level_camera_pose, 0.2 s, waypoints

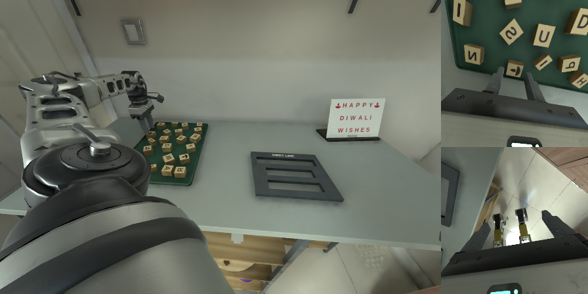R 344 211 36, 0 100 0, 61 0 -79, 110. L -331 342 593, 0 100 0, -7 0 -100, 44. Base. Head 52 37. Camera 395, 0 61 80, 100 0 0
R586553259500600500561500421110 L417586398500600500493500400044 B500500500 E500500

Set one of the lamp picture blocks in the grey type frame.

L417591398500600500492500400044
